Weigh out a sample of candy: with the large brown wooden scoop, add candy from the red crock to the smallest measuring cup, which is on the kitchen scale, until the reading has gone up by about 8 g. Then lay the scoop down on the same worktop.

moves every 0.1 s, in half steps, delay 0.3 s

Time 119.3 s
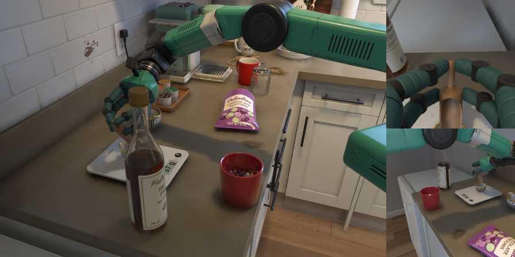C529 R457592416464546419408496539004t519492646i518511646m482518646r482482646e541539430

R558470468515484498500
R580476456520478498500
R592486449524474496500
R595490447525472494500
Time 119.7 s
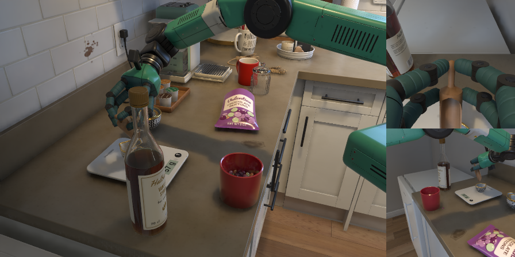C529 R461587414467549419406495535004t519492646i518511646m482518646r482482646e542531429

R596492445525472494500
R596494445524472496500
R596496445522474495500
R596498445521476497500
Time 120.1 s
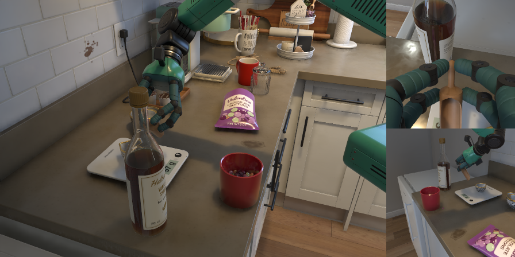C529 R481584403482563424402492517004t519492646i518511646m482518646r482482646e548507422

R596500445521478497500
R598500446519478496500
R595500447517480496500
R589502450517482496500
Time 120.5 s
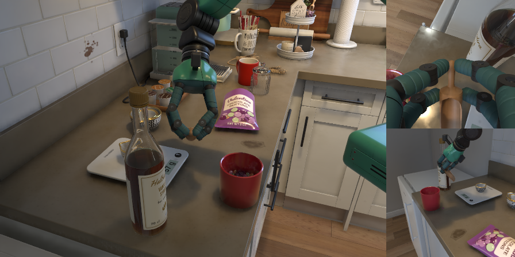C529 R502584392496575433400493498004t519492646i518511646m482518646r482482646e556489412

R581502454514484497500
R559500467511488498500
R536500480507492497500
R517500492
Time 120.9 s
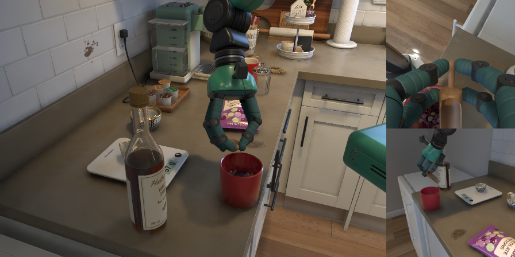C529 R522584382506582444401496484004t519492646i518511646m482518646r482482646e565477402

hold
R500500500t500507497i499487494m499483493
hold
hold
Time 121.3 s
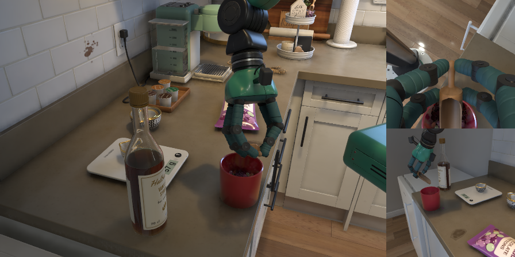C529 R530584378509585447402498479004t519492646i518511646m482518646r482482646e569472397

R496500502497506501500
R494502506492514502500
R491504511483526504500
R488504511479534503500
R487502513478538505500
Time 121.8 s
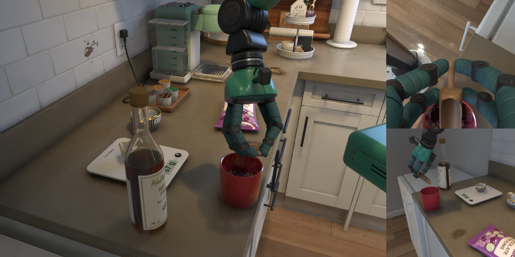C529 R529584378508584446402497482004t519492646i518511646m482518645r482482646e569473398

R487502513478538505500
R487504513478538505500
R485506512478538505500
R485504512478538505500
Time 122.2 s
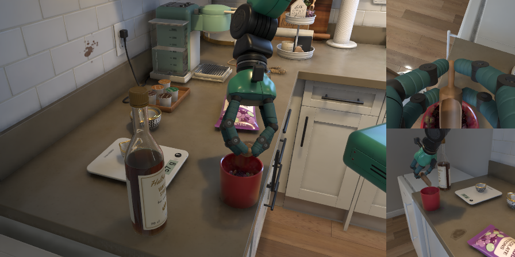C529 R526585380490575434400494507004t519492646i518511646m482518645r482482646e569474404

R488504511477538507500
R491512513474532507500
R495522516473524509500
R503536518471514512500
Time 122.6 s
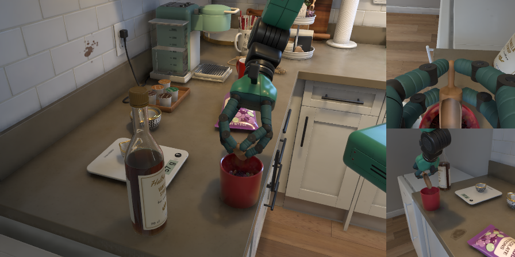C529 R522585382468562428407494536004t519492646i518511646m482518645r482482646e569477411

R510544518470506517500
R510546518479502515500
R509544513487500509500
R506538506496500502500
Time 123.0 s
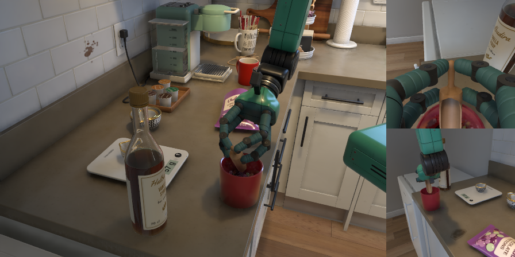C529 R522591386453544423414496550004t519492646i518511646m482518645r482482646e564487423

R503532502504500498500
R502520504513500491500
R503512502523500486500
R501512498529500481500
